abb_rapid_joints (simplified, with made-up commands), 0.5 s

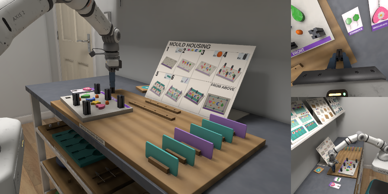R joints -46 53 66 0 61 54, 536 489 62, 0 -1 -100, 14 99 -1, 19. Torso joints 449. Camera 241 -497 305, 41 86 -29, 90 -43 2
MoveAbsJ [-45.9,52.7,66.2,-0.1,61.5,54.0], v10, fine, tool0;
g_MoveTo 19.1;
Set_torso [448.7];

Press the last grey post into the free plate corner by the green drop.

MoveAbsJ [-46.3,48.1,68.0,-0.1,63.8,52.5], v100, fine, tool0;
g_MoveTo 0.1;
